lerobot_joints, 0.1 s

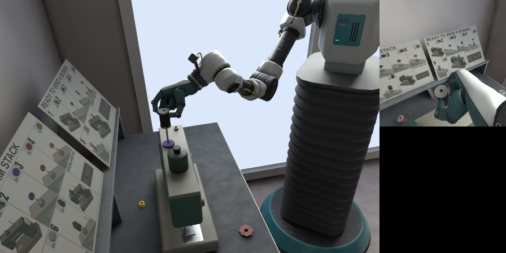R joints 42 10 81 -26 -77 95, 656 -405 353, 71 2 -70, 4 -100 0, 17, tips 16 24 107, 17 67 108, 6 45 63, -10 43 56, -22 42 51. Torso joints 384. Base. Camera 1271 120 813, -69 -49 -53, -53 84 -8
{"j1.pos": 41.7, "j2.pos": 10.2, "j3.pos": 81.1, "j4.pos": -26.3, "j5.pos": -77.3, "j6.pos": 95.4, "grip.pos": 17, "thumb_x.pos": 16.4, "thumb_y.pos": 24.3, "thumb_z.pos": 107.0, "index_x.pos": 17.1, "index_y.pos": 67.4, "index_z.pos": 108.3, "middle_x.pos": 6.1, "middle_y.pos": 44.6, "middle_z.pos": 62.8, "ring_x.pos": -9.9, "ring_y.pos": 42.9, "ring_z.pos": 56.0, "little_x.pos": -21.8, "little_y.pos": 41.8, "little_z.pos": 50.9, "t1.pos": 383.7, "forward.pos": 0.0, "left.pos": 0.0, "turn_left.pos": 0.0}

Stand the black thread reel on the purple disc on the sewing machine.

{"j1.pos": 40.6, "j2.pos": 10.1, "j3.pos": 80.5, "j4.pos": -26.5, "j5.pos": -76.0, "j6.pos": 96.3, "grip.pos": 2, "thumb_x.pos": 16.8, "thumb_y.pos": 33.1, "thumb_z.pos": 103.1, "index_x.pos": 18.6, "index_y.pos": 56.4, "index_z.pos": 103.8, "middle_x.pos": 6.1, "middle_y.pos": 44.4, "middle_z.pos": 62.5, "ring_x.pos": -10.0, "ring_y.pos": 43.1, "ring_z.pos": 55.8, "little_x.pos": -21.4, "little_y.pos": 41.6, "little_z.pos": 51.3, "t1.pos": 383.7, "forward.pos": 0.0, "left.pos": -0.1, "turn_left.pos": 0.0}
